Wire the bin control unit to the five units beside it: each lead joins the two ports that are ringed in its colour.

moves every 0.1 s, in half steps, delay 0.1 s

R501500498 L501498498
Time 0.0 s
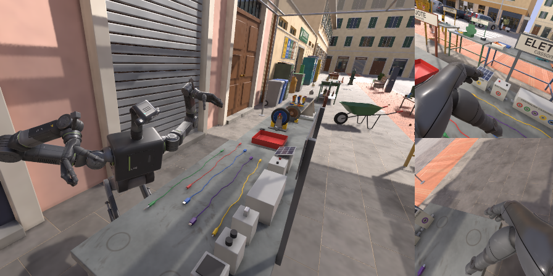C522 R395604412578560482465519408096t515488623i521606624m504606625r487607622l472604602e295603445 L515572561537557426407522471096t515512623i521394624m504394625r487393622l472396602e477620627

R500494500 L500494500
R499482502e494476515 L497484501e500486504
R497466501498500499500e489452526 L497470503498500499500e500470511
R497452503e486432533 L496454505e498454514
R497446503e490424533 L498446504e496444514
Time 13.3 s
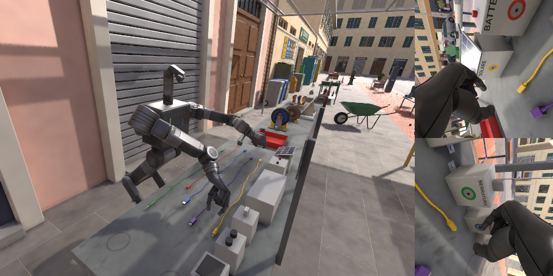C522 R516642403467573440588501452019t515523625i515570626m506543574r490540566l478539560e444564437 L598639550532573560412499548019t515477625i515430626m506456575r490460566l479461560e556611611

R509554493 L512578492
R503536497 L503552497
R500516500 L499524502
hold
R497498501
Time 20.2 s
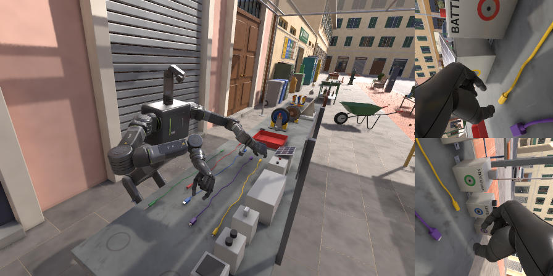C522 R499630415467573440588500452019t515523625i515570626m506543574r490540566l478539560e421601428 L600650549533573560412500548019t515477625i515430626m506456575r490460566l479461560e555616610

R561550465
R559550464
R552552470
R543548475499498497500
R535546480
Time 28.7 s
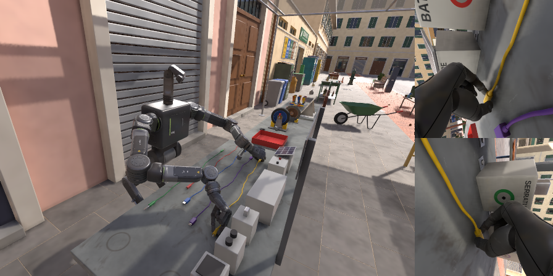C522 R518660400468573439588499452002t517535624i517558626m506545562r490543556l478542551e434613432 L601661553537573557416500554004t515468624i516441626m507456574r490460566l479461559e553621617

Lt501496499i501506498r500500499
Lt501490496i502512495m500500497r500500497l500500498
Rt503518493 Lt501488496i502514495
Lt500493498i501507498m500500497r500500497l501500497
Lt501493498i501507498m500500497r500500497
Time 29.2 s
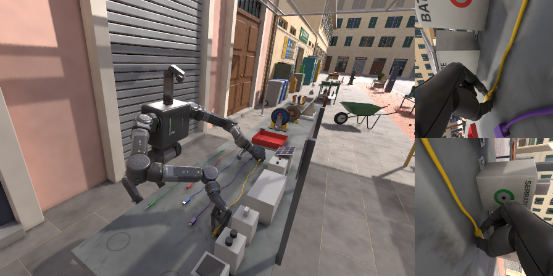C522 R518660400468573439588499452002t517535624i517558626m506545562r490543556l478542551e434613432 L601661553537573557416500554002t515467624i516443625m507456572r490460564l479461558e553621617

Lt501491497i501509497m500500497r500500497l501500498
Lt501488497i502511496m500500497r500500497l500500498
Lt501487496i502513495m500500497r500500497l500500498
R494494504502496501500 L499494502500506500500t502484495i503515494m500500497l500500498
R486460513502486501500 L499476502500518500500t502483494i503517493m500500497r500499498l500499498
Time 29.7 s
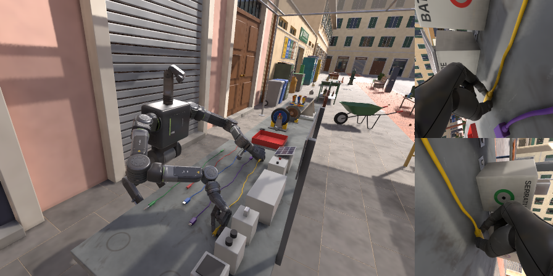C522 R518660400468573439588499453002t517535624i517558626m506545562r490543556l478542551e434613432 L601661553537573557416499555002t515467624i516443625m507456567r491460559l479461554e553621617

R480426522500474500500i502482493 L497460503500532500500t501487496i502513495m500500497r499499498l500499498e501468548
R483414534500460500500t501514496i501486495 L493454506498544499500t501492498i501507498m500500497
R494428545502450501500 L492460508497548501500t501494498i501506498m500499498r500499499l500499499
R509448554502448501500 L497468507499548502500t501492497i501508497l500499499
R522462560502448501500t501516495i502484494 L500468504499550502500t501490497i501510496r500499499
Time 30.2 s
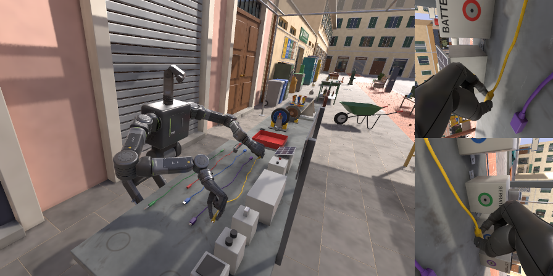C522 R516645408488573433598500482002t518535624i517558626m506545562r490543556l478542551e420605429 L601652553553573542438500579003t515467624i516443625m507455563r490459557l479459552e551613632

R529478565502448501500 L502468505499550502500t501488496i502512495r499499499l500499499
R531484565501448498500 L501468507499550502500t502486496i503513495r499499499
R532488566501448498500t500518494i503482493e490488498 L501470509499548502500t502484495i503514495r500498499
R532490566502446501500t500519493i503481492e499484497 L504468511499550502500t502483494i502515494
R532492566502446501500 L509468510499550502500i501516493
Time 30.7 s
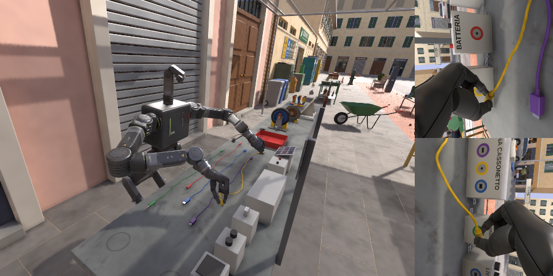C522 R525640424519573435596500528002t518535624i516558626m506545562r490543556l478542551e418602428 L602645554565574516477499597002t515466624i518443625m507455563r490457556l478458551e546605646

R533492564502448501500 L511472509499548502500i502518493
R534492563502448501500 L518476510500548500500
R537492561502446501500 L522480509500550500500
R537494561502446501500 L527486507499550502500
R541492557503450499500 L528492501499550502500
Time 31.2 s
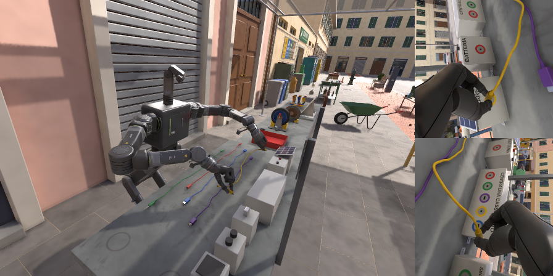C522 R535639441545575451573501568002t518535624i516558626m506545562r490543556l478542551e423600428 L606639555565575488520499598002t515466623i516444625m507455563r490457556l478458551e544600651

R552494551501460498500 L528496495499550502500
R560498537501474498500 L529498488497546501500
R560502517500486500500t499515495i503484494e562502512 L534500482498532499500t502487496i502513495e527512453
R549506497t498513495i502486495e550500511 L533502479498516499500t502492498i501508497e523506456
R527502494t498508497i502491497 L517500486t502493499i501507498
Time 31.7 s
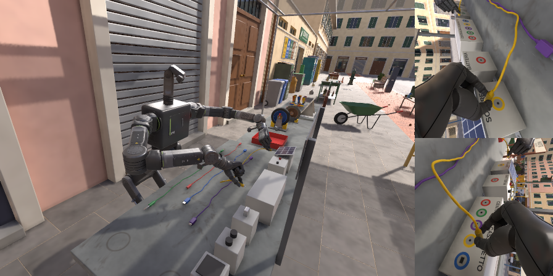C522 R550639451556575464553500585002t517535624i516558626m506545562r490543556l478542551e437600430 L615639552556575465553500585002t515466624i516444625m507455563r490457556l478458551e549603641

Rt499509497 Lt502493498
R494498499 L496496500
Ri501491497 Lt501493498
hold
hold
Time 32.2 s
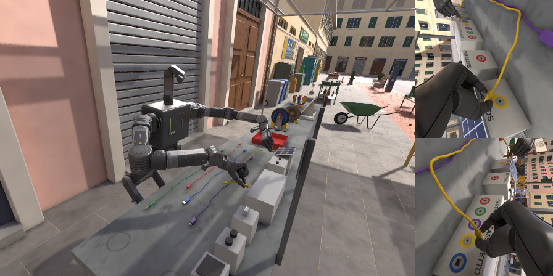C522 R552639450556575464553500585003t515534624i516558626m506545562r490543556l478542551e438601431 L616639551556575464553501585003t516466624i516443626m507455563r490457556l478458551e550603640

hold
R499500497 L498498499
hold
hold
hold
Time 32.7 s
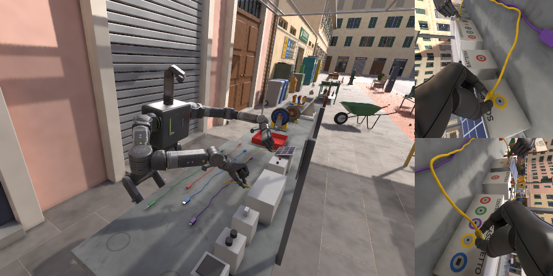C522 R552639450556575464553500584003t515534624i516558626m506545562r490543556l478542551e438601431 L617639551556575464553500585003t516467624i516443626m507455563r490457556l478458551e550603640

R500516500500502500500 L499516497504504502500
R502536501499504497500 L501534494505506504500
R503544499 L503540493504506506500
R503536497499502497500 L502532494503504503500
R503526497 L502524496501504503500
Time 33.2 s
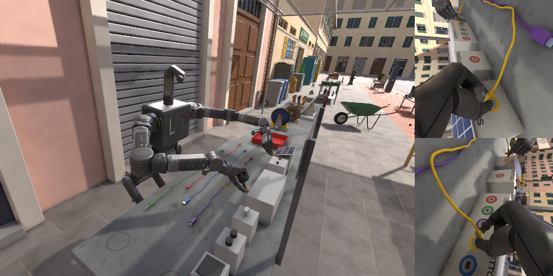C522 R553647449556574463555500583003t515534624i516558626m506545562r490543556l478542551e439604431 L617647549552578464557500582003t516467624i516443626m507455563r490457556l478458551e551606636

R501520498 L501518498
R500510500 L501508498
L498502499
hold
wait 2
Lt499493498
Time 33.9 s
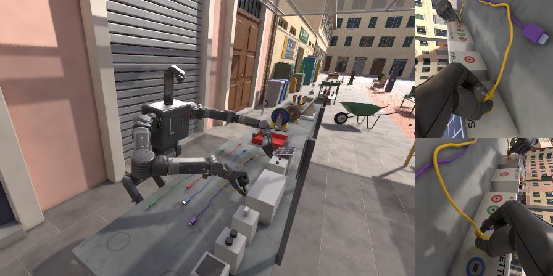C522 R554650449556574463555500583003t515534624i516558626m506545562r490543556l478542551e439606432 L618650549551578464557500582003t516467624i516443626m507455563r490457556l478458551e551608635

R497496501 L497496501
hold
hold
hold
R499496497 L497496497499496497500
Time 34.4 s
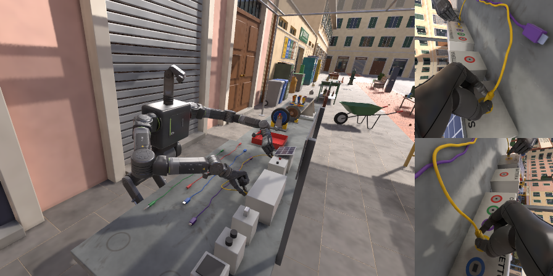C522 R554650449556574463555500583003t515534624i516558626m506545562r490543556l478542551e439606432 L618650549551578464557500582003t514466624i516443626m507455563r490457556l478458551e551608635

R502496494 L500496496499494497500
R508496492 L503498493t502493498
R508498492 L508498492
R505498493
R502498494500500500500t500512497i502489497 L503496497t500492498i502509497
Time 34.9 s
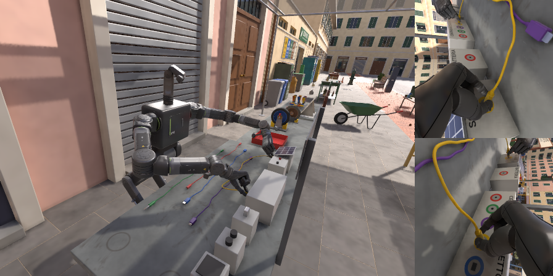C522 R555650448556574463555500583003t516534624i516558626m506545562r490543556l478542551e441606432 L619649548553577465555500583002t516466624i516443626m507455563r490457556l478458551e552608634

Rt500514496i502487496 Lt500490497i502511496
Rt500515495i502485495 Lt500488496i502513495
Rt500516494i502483493 Lt500487495i502514494
R505500493t501525489i505474488m500500501r500500501 L503498497t501478492i504522490r500500501l500500501
R507500490t502532485i506468483 L509498495t502470486i506530484
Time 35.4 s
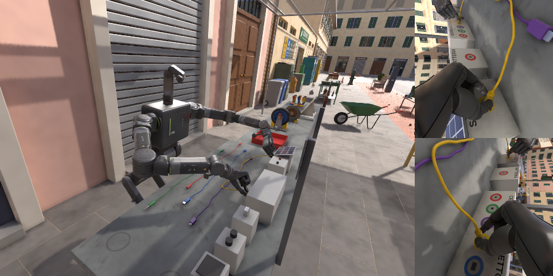C522 R555649448556574463555500583002t516535624i516558626m506545562r490543556l478542551e441606432 L619649548553577465555500583002t516466624i516444625m507455563r490457556l478458551e552608634

R507500488i507468483 L511498494t502469486
R508500486t502532485r500500499 L511498494i506531483
R511502485m500500499 L514500493r499500499l501500499
R514502482 L517500490
R517502477 L522500490
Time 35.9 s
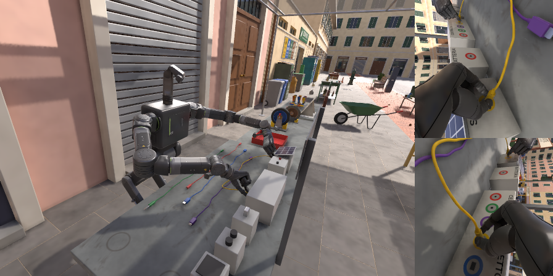C522 R556649448556574464555500584000t517536624i516557626m506545563r490543556l478542551e442606433 L620649548552578465556500583000t517464623i517444625m507455563r490457556l478458551e553608631

R518502473 L524500489
R519504471t501531485i507467482 L525502487
R518504473
Lt503481491i504523488
Lt502486494i503518491m500501501r500500501l500501501
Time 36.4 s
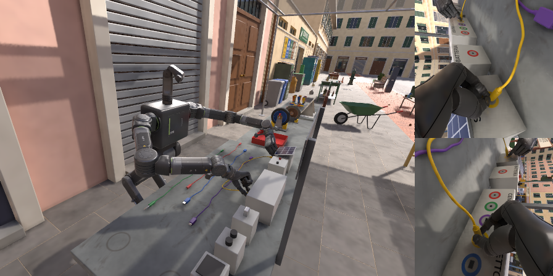C522 R557649447556574464554500584000t523538623i516557626m506545562r490543556l478542551e443607433 L622648547553577464556500583000t515458621i517449624m507455563r489457556l478458551e554608628

Lt501491497i502513494m500501502
R511506481t496528486i506468483 Lt501497499i501508497m500501503r500501502l501501502
R507504490t496526488i506471485 L506506496t500502501i500503499m500501503r500501503l501501503
R500502500t496519492i504478490 L502502496t500501501m500500502r500500502l500500502
R500502500t499507498i501492498 Lt499503501i500499500m500500502r500500502l500500502
Rt501500500i500501500 Lt499508502i499491501m499500505r500501506
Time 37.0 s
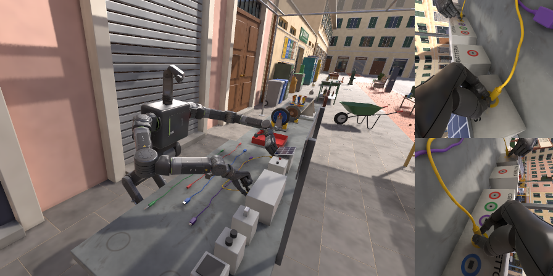C522 R557649447556574463555500584000t523537624i516557626m506545562r490543556l478542551e442606433 L622648547553577464555500583000t516460623i517448624m507456567r490458558l478459553e553608630

Rt501500500i500502500 Lt499512502i499486501r500500505l501503504
Rt500500499i500502500 Lt499513502i499488501m500499504r500500505l501502504
Rt500499499i500502500 Lt498511501m500500502r500499505
Rt498495500i499506500m500500502r500499501l500499501 Lt497509500m500500502r500499505l501500502
Rt494492500i499507499r500499502 Li499499500r500500505
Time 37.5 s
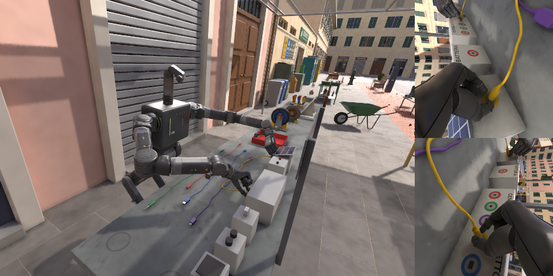C522 R557649447556574463555500583004t524534624i516560626m506545562r490543556l478542551e442606433 L622648547553577464555501583010t517470624i516435625m506456572r490460563l479461558e553608630

Rt492492501m500499507r500498506l501498505 Lt496506501m500500501r500500505
Rt494497501i500502500m500498508r500499504l501499504 Lm500501501l500499501
Rr500497504 Lt498498500i500503499r500499500l500499500
Rm500501503r500498503l500500502 Lt499491498i501509498m500500498r500500497l500499498
Rt499501500m500500502r500499503 Lt500486497i502512497m500500497
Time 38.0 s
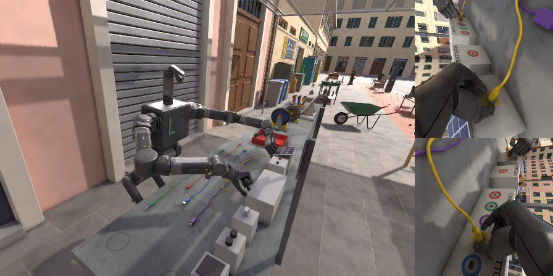C522 R557649447556574463555500583014t516527625i515567626m507543571r490540562l479540555e442606433 L622648547553577464555501583013t517474624i515436625m506457574r490460567l479461559e553608630

Rm500500502l500500502 Lt498500500i499496501m500500501r500500499l500500501
Rr500500502l500500502 L503504497502498501500m500500502r500499501
Rm500500502r500500502 Lt499508502i499491502
Rr500501501l500500502 Lt498506502
Rr500501501 Lt498505501
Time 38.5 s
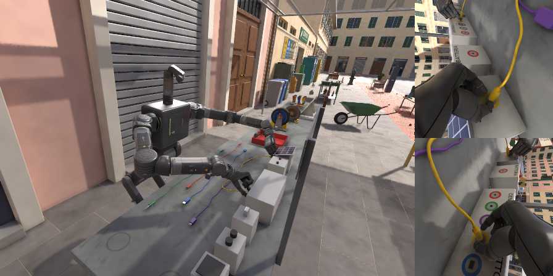C522 R557649447556574463555500583013t515527625i515566626m507543574r490539566l478540559e442606433 L622648547553576464555500583010t517471624i515434625m506456574r490460566l478461560e553608630

L503502497t497505501
Lt497505501
R501500498 Lt497505501
Lt496505501
hold
R500500500 Lr501499501
Lt495505500
Lt495505500
R497502503497500497500e493494497 L500506500498500495500
R488506508490498487500 L491510507491498485500
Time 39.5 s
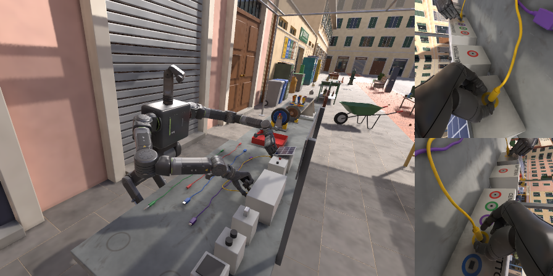C522 R557649447557573462555500583013t515527625i515566626m507543575r490540566l478540560e442606433 L622648547554576464555500583013t516473624i515434625m506456574r491459566l479461560e553608631

R477508512487498479500 L478516515486498477500e473512558
R473506517484498476500 L472514520483498473500t497503500r499501500
R473504517484498476500 L467510521483498473500t502498500
R475506518486498477500 L468512519483498473500t503496500
R479506513489498480500 L477510514485500478500r500500499
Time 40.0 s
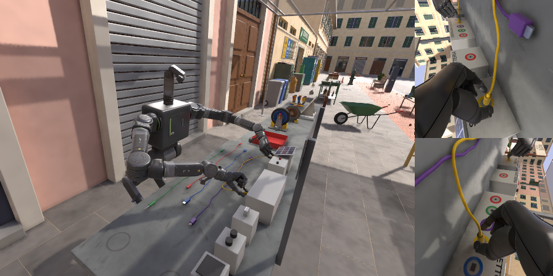C522 R552651450570556455554500584013t515527625i515566626m507543575r490540566l478540560e432612431 L617651551570557456553500585015t513475625i515434625m506456574r490460567l479461560e545612646

L489504506
L497498501497500497500
hold
R498500499t500506500i500495500 Lt501494500i500505500
hold
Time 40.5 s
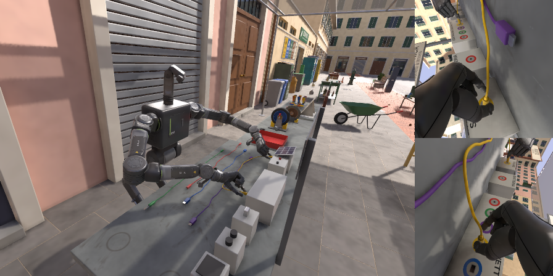C522 R551651451573551454553500585011t515528625i515565626m507543575r490540566l478540560e430615432 L616652551572551454553500585011t515472625i515435626m506456574r490460566l479461560e543614648

Rt500506500i500494500 Lt500495500i500505500
Rt500506500i501494500 Lt500495500i501505500
Rt500505500i501494500 Lt500495500i501505500
Rt500505500i501494500 Lt500495500i501505500
Rt500501500i501494500 Lt500499500i500503500
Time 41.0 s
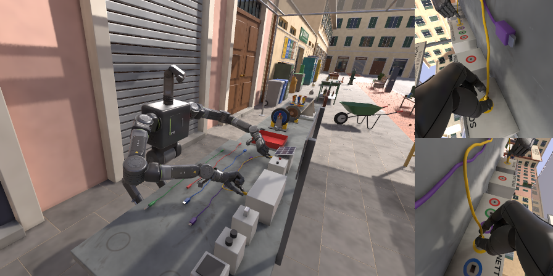C522 R551651451573551454553500585000t515536625i516557626m507543575r490540566l478540560e430615432 L615652552572552454553500585001t515464625i516442626m506456574r490460566l479461560e543614648

Rt500502499i500496499 L498498499t500493497i500507497m500500499r500500499l500500499
Rt500510497i501491497m500500498r500500499l501500499 Lt500492497m500500497r500500497l500500498
Rt502520494i503483493m500500497r500500497l501500497 Lt500490497i501508497l501500497
Rt502526490i504479490m500500497 Li501508498m500500497r500500497
Rt502528490i504478490m500500497r500500497l501500497 Lt500490497i501509497m500500497l500499498
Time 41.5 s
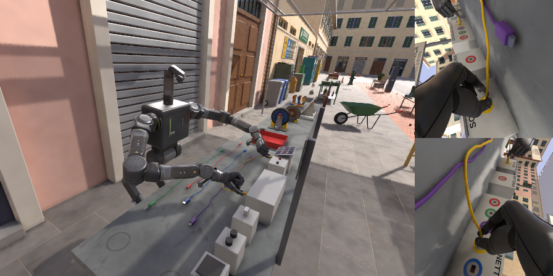C522 R551651451573551454554500584000t516536625i518551626m507543572r491540564l479540557e430615432 L615652552572552454553500585000t515462624i516444625m506456571r490460563l479461557e543614648

R501498498t502529489i503477489m500500497r500500497l500500498 L501496498t501489497i502510497m500500497r500499498l500499498
R506496496m500500497l500500498 L504496495t501488496i502511496m500500497r500499498
R507496494t503528489i505475488m500500497r500500497l500500498 L507496494t501487496i502512496r500499498l500500498
R507496494m500500497l500501498 Lt500486495i502513495
Rm500500497r499500497l500501498 L507498494t500485495i502514495m500500499r500499498
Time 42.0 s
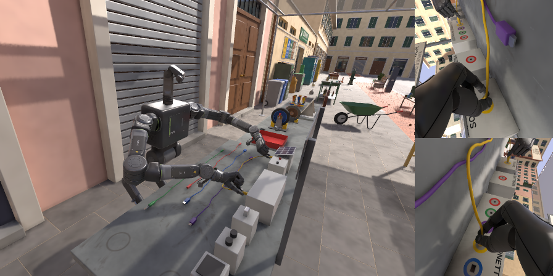C522 R551651451572552454554500584000t517540625i517551625m507543567r491540560l479540554e431614432 L615652551572552454554500584000t516461624i517445625m506456567r490459560l478460554e543614648

Rm500500497r499501498l500501498 Lt501484494i503515494m500500499
Rm500500497r500501498l500501498 Li503516493m500500498l500499499
Rm500501498 Lt501482493i502517493
R506494496r500501499 L508494492t500482493i500518492r499500499
R507492494m500501499 L510490491t500481492i501519491m500499499l501500499
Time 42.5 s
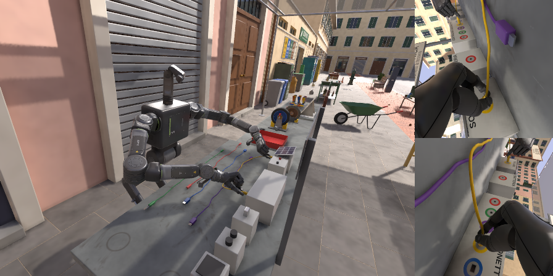C522 R552651451572552454554500584000t517540625i517551625m507544563r490541557l478542551e431614432 L616652551572552454554500584000t516460624i517446625m507456565r490458558l478459553e543614647

R508490492r499501499 L516486489t501480492i503520491m500499499r500499498
R508490491r500502499 L520486489t501479491i503521490m500499498l500500499
R513492490 L523488488
R514494487 L525492487
R518496484 L529494484
